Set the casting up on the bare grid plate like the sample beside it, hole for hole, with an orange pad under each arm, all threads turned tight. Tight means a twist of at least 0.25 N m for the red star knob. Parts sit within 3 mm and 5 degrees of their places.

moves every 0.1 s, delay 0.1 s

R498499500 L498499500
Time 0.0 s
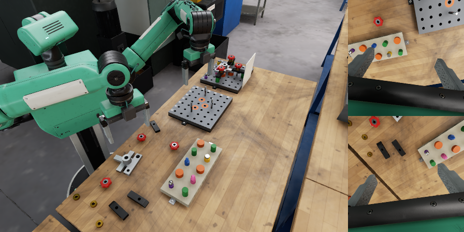C542 R468621369500600500583500555110e378580347 L525622441499600501583500556110e508583531

B499502501
B496509504
B492518507
B487527510
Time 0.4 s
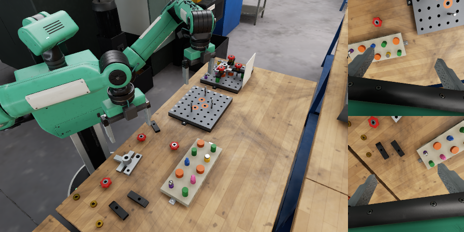C542 R470621373500600500583500556110e382580351 L526622445499600501583500556110e509583536

L501500505 B483535514
B480541517
B478547519
B475552522
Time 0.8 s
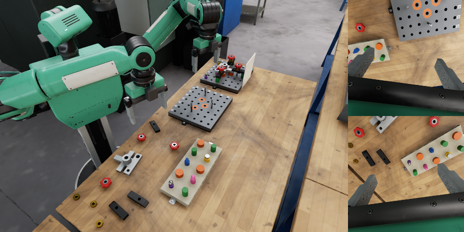C542 R485621396500600500580500560110e397579369 L538622471499600501580500561110e515583560

B473556523
B472558524
B471560525
B470561526
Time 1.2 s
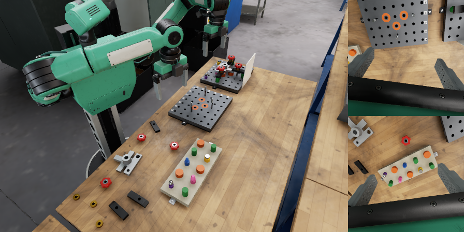C542 R504621429500600500575500566110e418580395 L551622508499600500575501566110e522583595

B471561525
B473557523
B474554522
B476548520
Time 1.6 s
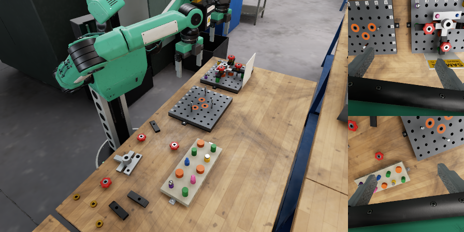C542 R520621464499600500570501571110e437580423 L561622546499600500570501571110e526583630

B479543518
B483535515
B487528512
B491520508
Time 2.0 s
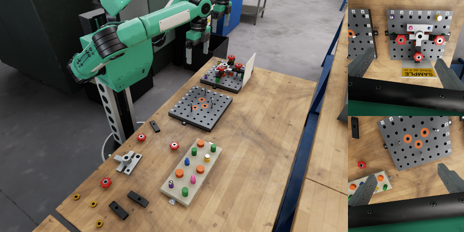C542 R529621486500600500567501575110e448580441 L566622570499600500566501575110e527583652

B495512505
hold
hold
hold
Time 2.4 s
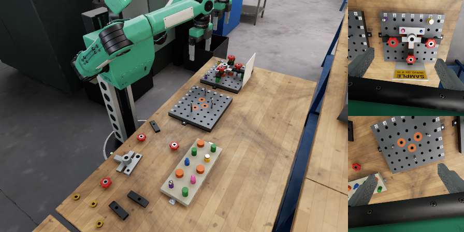C542 R531621490500600500566500575110e450580445 L567622574499600500566501575110e527583656

hold
hold
hold
hold
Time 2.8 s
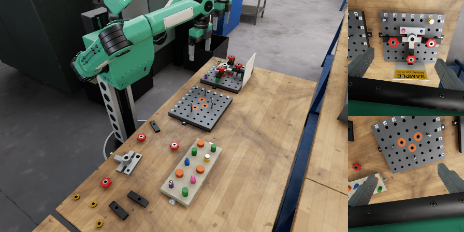C542 R531621490500600500566500575110e450580445 L567622575499600500566501575110e527583657

hold
hold
hold
R499509490500501500491 L496508504500497500500
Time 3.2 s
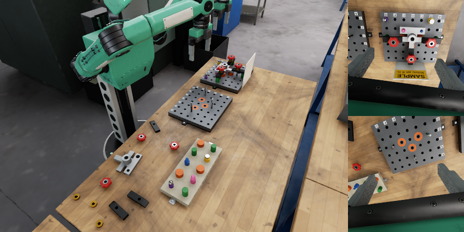C542 R531621490500600500566500575110e450580445 L567622574499600500566501575110e527583656

R499519478500502500476 L493518508500493500500
R498529468500506500500 L492525510500491500500
R498534461500510500485 L491527511500490500500
R498536459500513500500 L493522509500492500500
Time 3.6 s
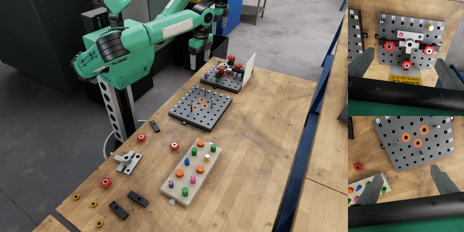C542 R530633477499600500572501569071e447586436 L564632578499600500556501583110e527591662

R499537460500515499493e490516479 L495514506500494500500
R499537460500516499500e491515481 L496506503
R498536459500516500500e492517482 L497501501
R498537459500516500500e493518483
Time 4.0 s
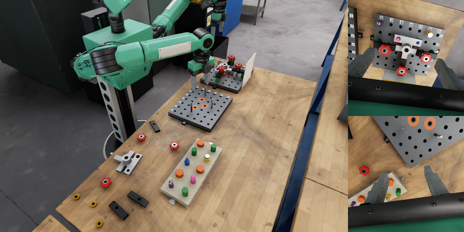C542 R530650459500600500587500550064e442593427 L563637580499600500551501586110e527595665

R498537459500516500500
R499536460499516500500
R499537460499516500500
R498537459500516499500
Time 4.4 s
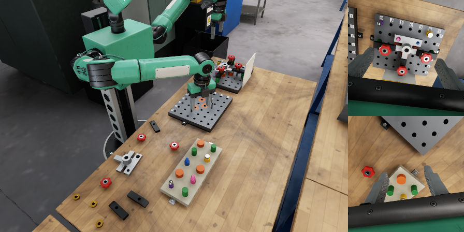C542 R529667441499600500596501527064e439601420 L563637580498600500551501586110e527595665

R498537459500515499500
R498535461500512500500
R499534465500509500500e501519494
R499529475499505499500
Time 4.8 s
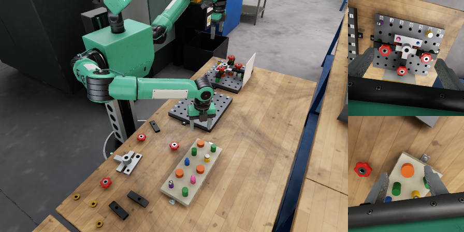C542 R528683424499600501600501508064e437611416 L563637580499600500551501586110e527595665

R499521486499502499500
R499511494
R498502498500500500500
hold
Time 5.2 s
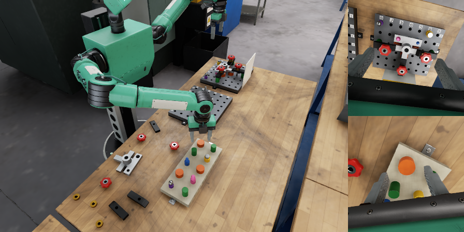C542 R528690420500600500600500506064e437614415 L563637580498600500551501586110e527595665

R499499500
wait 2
R498498501 L498498500
L497498500
hold
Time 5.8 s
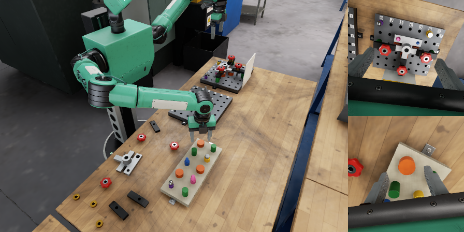C542 R528689420500600500600500507064e437614415 L563636580498600500551501586110e527595665

hold
hold
R500505501
R500511502500500500483
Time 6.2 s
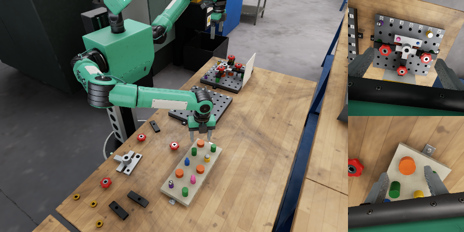C542 R528690421500600500600500507064e437614415 L563636580499600500551501586110e527595665

R500513502
R499512500
R499510500
R498508500
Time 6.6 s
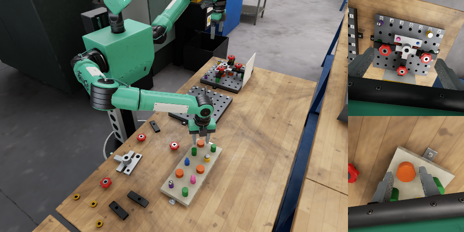C542 R528696421499600500600501507047e438617415 L563636580498600500551501586110e527595665

R498506500
R499504500
R499502500
hold
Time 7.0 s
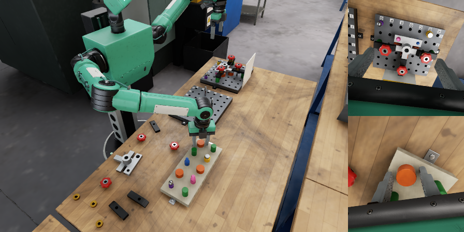C542 R528698421499600500600501507047e439618415 L563636580498600500551501586110e527595665

R499499500500500500460
R499499500500500500460
R499499500500500500460
hold
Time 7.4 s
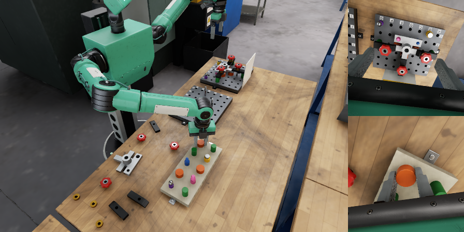C542 R528698421499600500600501507033e439618415 L563636580498600500551501586110e527595665

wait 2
R498493500
R498486500
R499479502
R499476507
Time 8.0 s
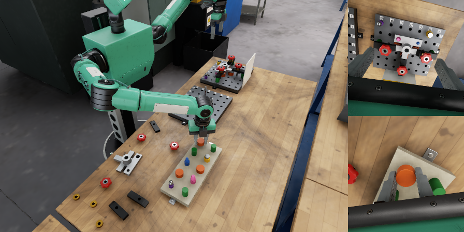C542 R529693421499600500600501507033e438616415 L563636580498600500551501586110e527595665

R501478521e505487507
R503484536e510486511
R505490546
R506496549
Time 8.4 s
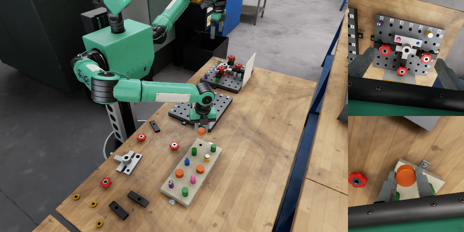C542 R531686435499600500600501506033e442610419 L563636580499600500551501586110e527595665

R506498551
R506498551
R506498551
R506499551e522496522
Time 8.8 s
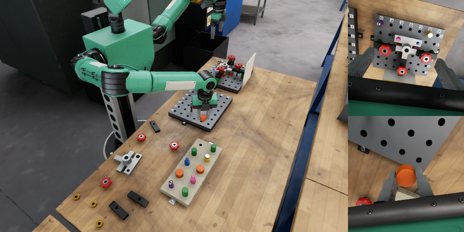C542 R535686458499600500600501506033e451609426 L563636580498600500551501586110e527595665

R506499551e522495524
R505499550e522497525
R505500548
R505501543
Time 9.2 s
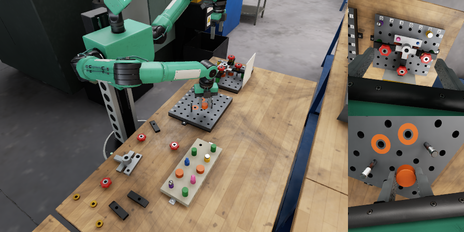C542 R539686480499600500600501507033e460607436 L563636580498600500551501586110e527595665

R503506530
R501510517
R499508506
R498504501500500499500
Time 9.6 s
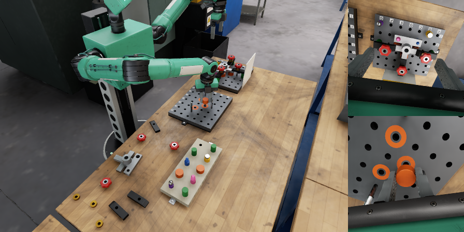C542 R540690489499600500600501507033e465609441 L563636580498600500551501586110e527594665

hold
hold
hold
R499500501
R499502501
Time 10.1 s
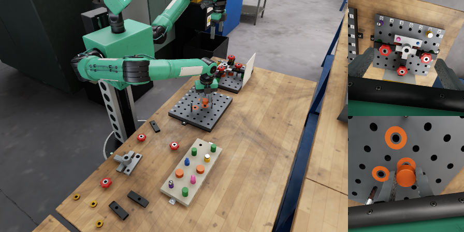C542 R540691489500600500600500507033e465609441 L563636580498600500551501586110e527595665

R499502501
R499502500
R499503500
R499504500
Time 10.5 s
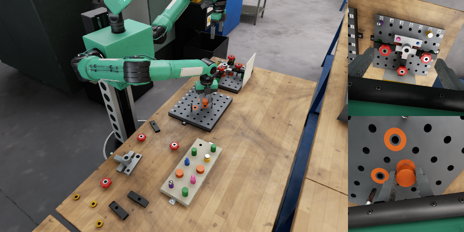C542 R541692489500600500600500507033e466610441 L563636580498600500551501586110e527595665

R498505500
R498507499
R499507500
R499505500
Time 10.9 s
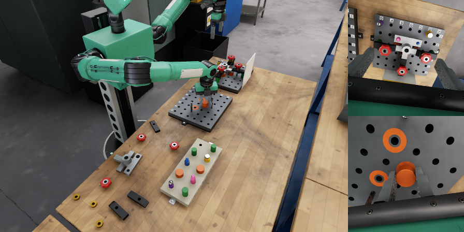C542 R540695489500600500600500507033e466612441 L563636580498600500551501586110e527595665

hold
hold
R499500500500500500510
hold
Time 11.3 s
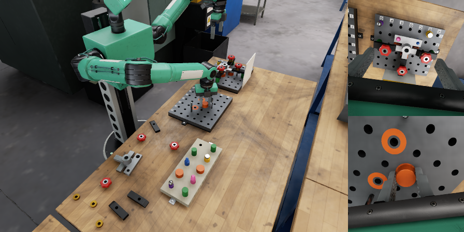C542 R541697489500600500600500507033e466612441 L563636580499600500551501586110e527595665

hold
hold
R498497500
R498485500
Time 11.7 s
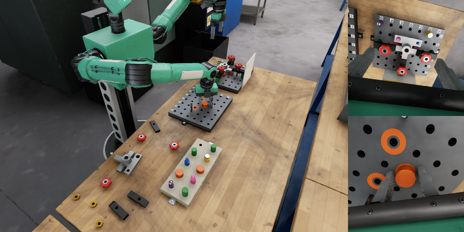C542 R541697489500600500600500507043e466612441 L563636580498600500551501586110e527595665

R498471500
R498458500
R498452499e493476503
R497456496
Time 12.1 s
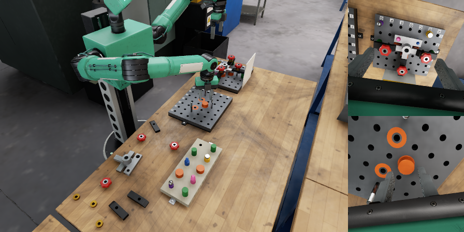C542 R540680489500600500600500507043e463604441 L563636580498600500551501586110e527595665

R495465490500500500506
R491477475500501500500
R487487460500503500506
R484495452500505500500
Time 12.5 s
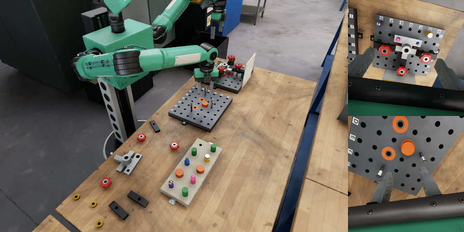C542 R537669479500600500600500504054e456599435 L563636580498600500551501586110e527594665

R483498449500506500505e474499474
R483500449500507500500e474500476
R483499450500508500500e475502478
R482500449500508501500e475504479
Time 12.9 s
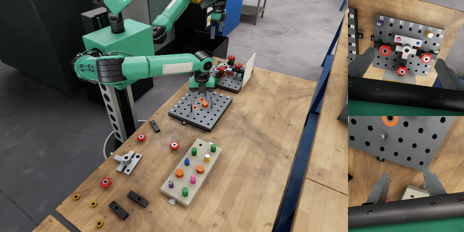C542 R529669457500600500600500494059e443599424 L563636580498600500551501586110e527595665

R482499449500508500500
R483500449500508500500
R483500449499509500500
R483500450499508500500
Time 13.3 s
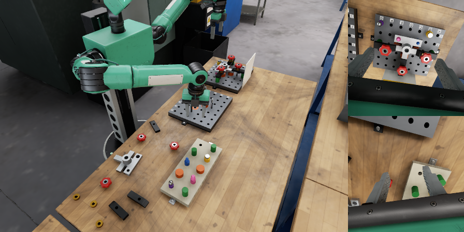C542 R521670434500600500598500481059e431601416 L563636580498600500551501586110e527595665

R483499449500508500500e479504487
R482501449500508500500e481504489
R483502449500508500500e482506490
R483505449500509500500
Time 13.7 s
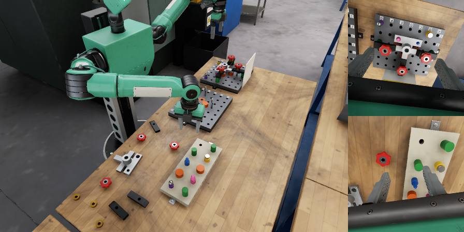C542 R513670412500600500595501469059e421603411 L563636580498600500551501586110e527595665

R483508450499508500500
R483514451499507500500
R485519454500507500500
R487528461500505500500
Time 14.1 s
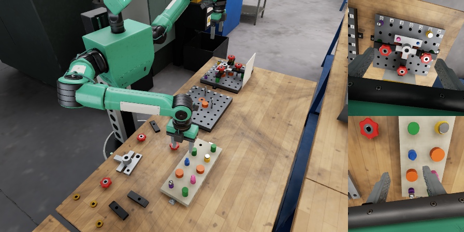C542 R506677391499600501591501458059e415609407 L563636580499600500551501586110e527595665

R490534470499503500500
R494531483e503513498
R497523493
R498511499
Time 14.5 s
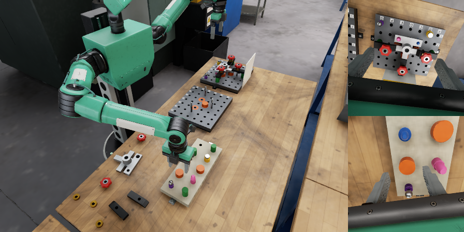C542 R503690382499600500590501456059e415615405 L563636580499600500551501586110e527595665

R498503500
hold
hold
R500505500
R501511500500500500488
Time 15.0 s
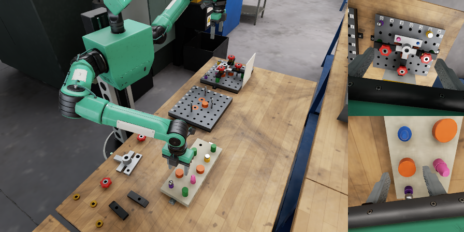C542 R503691382499600500590501456059e415616405 L563636580499600500551501586110e527595665

R501514500
R500513500
R499510501
R498505501
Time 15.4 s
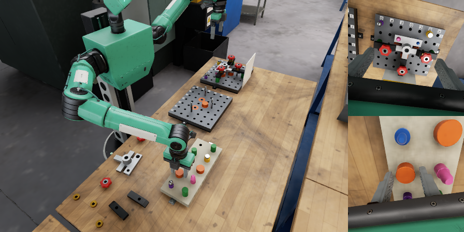C542 R503698382499600500590501456047e416619405 L563636580498600500551501586110e527595665

R499501500
R499500500
hold
R499499500500500500460
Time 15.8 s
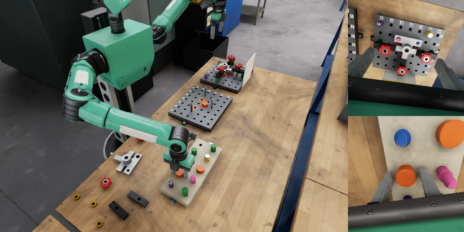C542 R503699382499600500590501456047e416619405 L563636580499600500551501586110e527595665

R499499500500500500460
R499499500500500500463
hold
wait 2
R498493500
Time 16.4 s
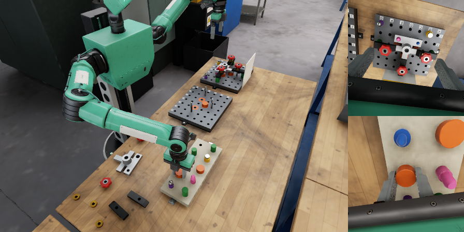C542 R503699382499600500590501456033e416619405 L563636580499600500551501586110e527595665

R498485501
R499475502
R500468506
R502462516
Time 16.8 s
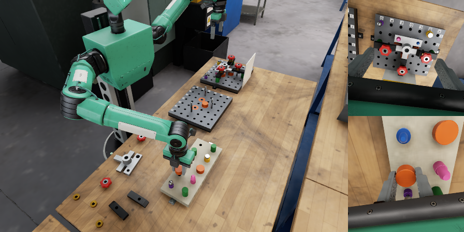C542 R503689383499600500590501456033e415615405 L563636580499600500551501586110e527595665

R504460528e500478506
R505466540e503478507
R507475547e506484507
R509483551e509486508
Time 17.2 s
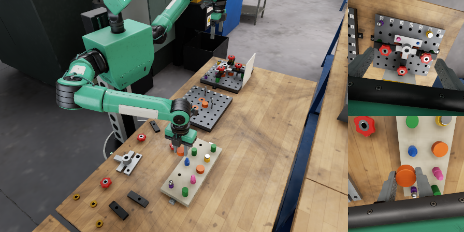C542 R507675399499600499590500456033e415606408 L563636580499600500551501586110e527595665

R509488552e512488509
R509492552e514491509
R508495553501500499500e516491510
R508497553e518491511
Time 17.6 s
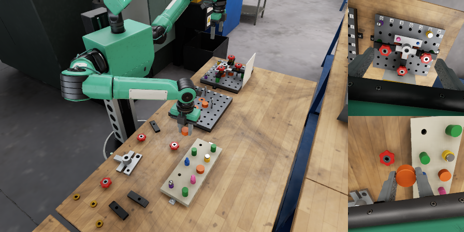C542 R512672422499600500590500456033e421601412 L563636580498600500551501586110e527595665

R509498553e521493512
R509499552e524494514
R509499553e524493516
R508499553
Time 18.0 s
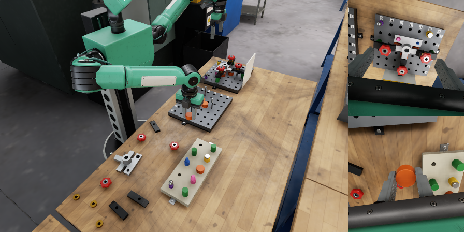C542 R518672445500600500590500456033e431597418 L563636580498600500551501586110e527595665

R508498553
R509498553
R509499552
R508502551e528495526
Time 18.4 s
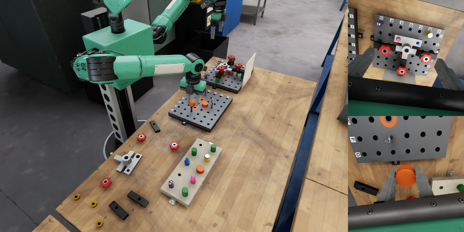C542 R523671468500600500590500456033e443595426 L563636580498600500551501586110e527595665

R507506550
R505515539
R503524526
R501531512
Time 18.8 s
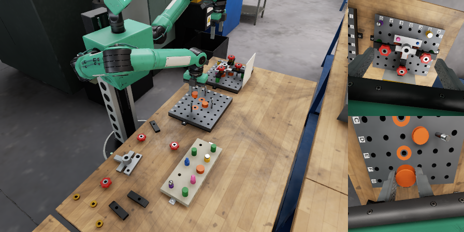C542 R527678486500600500590500456033e453596435 L563636580498600500551501586110e527595665

R499533503
R499525500
R499514500
R499506500
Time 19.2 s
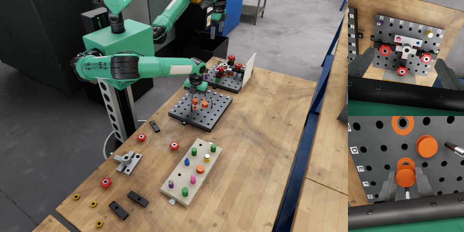C542 R527690487500600500590500456033e457602435 L563636580498600500551501586110e527595665

R498503499
hold
hold
R499498500
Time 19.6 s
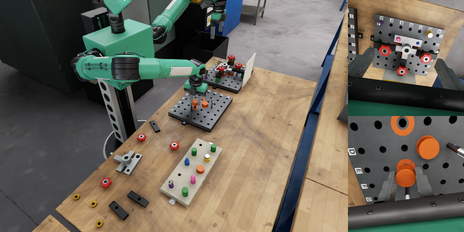C542 R527691486500600500590500456033e457602435 L563636580498600500551501586110e527595665

hold
hold
hold
R498502499
R498504499
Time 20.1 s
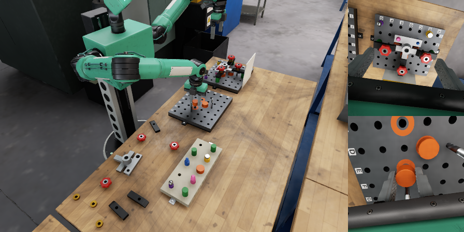C542 R527691486500600500590500456033e457603435 L563636580498600500551501586110e527595665

R498504499
R498503500
R499503500
R499502500
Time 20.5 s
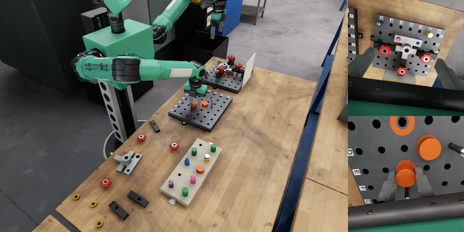C542 R527693486500600500590500456033e457604434 L563636580498600500551501586110e527595665

R499501500e503500503
hold
hold
hold
